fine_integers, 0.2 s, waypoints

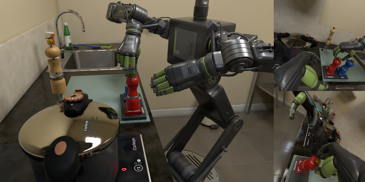R 428 111 199, 1 -4 -100, 67 74 -2, 30, tips 15 24 124, 24 69 125, 7 69 125, -10 40 65, -21 39 59. L 385 282 224, -12 -77 -63, -99 12 3, 76, tips 15 -1 124, 21 -92 125, 4 -92 125, -13 -93 122, -27 -94 107. Base. Camera 747 791 487, -40 -80 -44, -89 45 0
42778,11144,19947,11224,29098,-456,3008,1457,2392,12393,2380,6875,12496,659,6925,12497,-977,4008,6498,-2115,3944,5869,38535,28246,22364,15731,-17541,7176,7558,1519,-143,12439,2085,-9211,12519,394,-9191,12503,-1283,-9259,12182,-2744,-9417,10734,0,0,0

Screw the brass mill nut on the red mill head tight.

42704,11249,19831,5212,30867,-495,2964,1482,2440,12387,2379,6951,12496,665,6913,12490,-981,3976,6622,-2076,3950,5978,39528,26542,20811,14613,-16764,7880,7540,1525,-171,12437,2081,-9230,12517,397,-9209,12504,-1280,-9277,12181,-2739,-9423,10770,13,17,5
